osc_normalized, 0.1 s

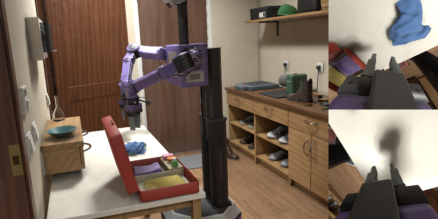R 417 -157 127, 2 15 -99, 98 -19 -1, 38. L 431 283 173, 0 0 -100, -67 -74 0, 40. Base. Camera 677 2077 619, -22 -96 -20, -97 24 -7

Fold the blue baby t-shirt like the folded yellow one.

[0.004, 0.130, -0.049, 0.042, -0.005, 0.040, 0.18, 0.025, -0.053, -0.018, 0.002, 0.001, -0.096, 0.16, 0.000, 0.000, 0.000]
